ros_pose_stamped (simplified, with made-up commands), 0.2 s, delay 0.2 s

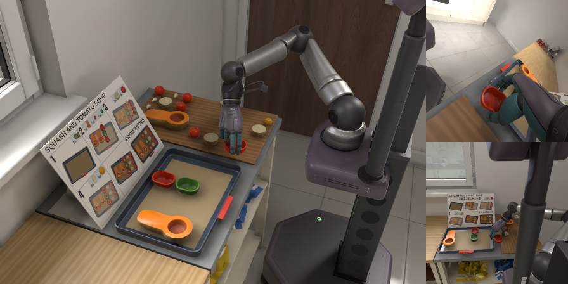R 385 174 93, 0 0 -100, -34 94 0, 52, tips 15 13 125, 24 81 126, 6 80 125, -10 41 60, -21 40 54. Base. Camera 33 1331 1080, 27 -73 -63, -93 -36 1
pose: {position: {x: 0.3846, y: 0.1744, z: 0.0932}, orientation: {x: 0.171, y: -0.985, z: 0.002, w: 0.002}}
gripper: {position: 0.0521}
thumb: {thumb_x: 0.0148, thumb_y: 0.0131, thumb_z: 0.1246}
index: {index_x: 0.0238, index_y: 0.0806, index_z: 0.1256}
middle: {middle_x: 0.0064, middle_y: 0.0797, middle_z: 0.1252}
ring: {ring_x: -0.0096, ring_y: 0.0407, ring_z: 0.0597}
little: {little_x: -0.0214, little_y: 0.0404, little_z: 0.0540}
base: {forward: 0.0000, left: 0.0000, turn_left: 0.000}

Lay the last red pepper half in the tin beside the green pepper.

pose: {position: {x: 0.3933, y: 0.2923, z: 0.0924}, orientation: {x: 0.060, y: -0.998, z: 0.001, w: -0.001}}
gripper: {position: 0.0374}
thumb: {thumb_x: 0.0150, thumb_y: 0.0181, thumb_z: 0.1243}
index: {index_x: 0.0233, index_y: 0.0781, index_z: 0.1254}
middle: {middle_x: 0.0063, middle_y: 0.0771, middle_z: 0.1247}
ring: {ring_x: -0.0097, ring_y: 0.0410, ring_z: 0.0589}
little: {little_x: -0.0212, little_y: 0.0407, little_z: 0.0531}
base: {forward: -0.0001, left: -0.0002, turn_left: 0.000}
